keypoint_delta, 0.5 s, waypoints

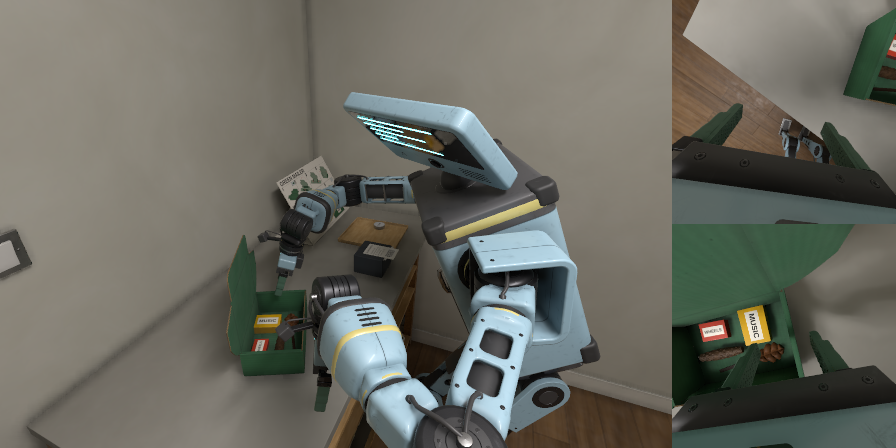R -182 639 898, -31 95 0, -2 0 100, 69. L -44 597 514, -16 99 0, -2 0 100, 110. Base. Camera 754, -1 44 90, 100 2 0

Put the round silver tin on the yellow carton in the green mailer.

R547497666507504501508504501 L500499500500500500500500500 B500500500
